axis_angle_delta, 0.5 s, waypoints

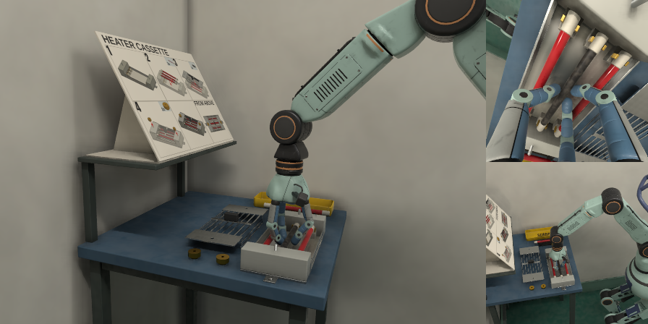R 464 -24 30, 0 0 -100, 99 12 0, 17, tips 0 -20 146, 13 8 146, -13 8 146. Base. Camera 215 718 345, 43 -88 -18, -90 -44 3

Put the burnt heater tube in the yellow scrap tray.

position: 0.0 -0.1 0.7; gripper: 0.0; thumb: 0.0 2.2 -1.0; index: -1.6 -1.1 -1.1; middle: 1.5 -1.1 -1.1
base: 0.0 0.0 0.0
